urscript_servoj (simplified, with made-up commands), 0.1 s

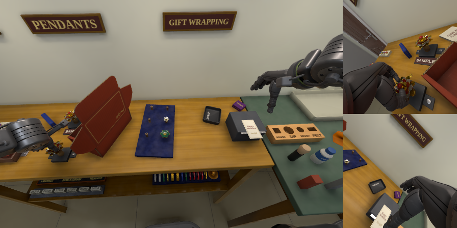R joints 141 84 -126 131 -104 72 -131, 435 -312 257, 0 0 -100, 100 0 0, 81, tips 13 -10 103, 18 89 104, 3 90 105, -11 90 102, -24 88 86. L joints 100 78 -123 122 42 -79 111, 437 405 69, 1 -1 -100, -57 -82 1, 11, tips 14 -23 90, 14 -56 91, 6 -37 62, -8 -34 56, -18 -33 50. Torso joints 748. Base. Camera 131 -7 565, 65 -6 -76, -9 -100 0
right: servoj([2.4610, 1.4733, -2.2071, 2.2941, -1.8210, 1.2629, -2.2889])
right: rq_move(0)
right: set_thumb([0.013, -0.010, 0.103])
right: set_index([0.018, 0.089, 0.104])
right: set_middle([0.003, 0.090, 0.105])
right: set_ring([-0.011, 0.090, 0.102])
right: set_little([-0.024, 0.088, 0.086])
left: servoj([1.7374, 1.3686, -2.1486, 2.1283, 0.7255, -1.3720, 1.9418])
left: rq_move(221)
left: set_thumb([0.014, -0.023, 0.090])
left: set_index([0.014, -0.056, 0.091])
left: set_middle([0.006, -0.037, 0.062])
left: set_ring([-0.008, -0.034, 0.056])
left: set_little([-0.018, -0.033, 0.050])
set_torso([0.748])
set_base([0.000, 0.000, 0.0000])

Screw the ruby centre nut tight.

right: servoj([2.4803, 1.4724, -2.2215, 2.2948, -1.8157, 1.2649, -2.2896])
left: servoj([1.8175, 1.3242, -2.2339, 2.1084, 0.7743, -1.4149, 2.0233])
left: rq_move(220)
left: set_thumb([0.015, -0.022, 0.090])
left: set_middle([0.006, -0.037, 0.061])
set_torso([0.747])
set_base([0.000, 0.000, -0.0001])
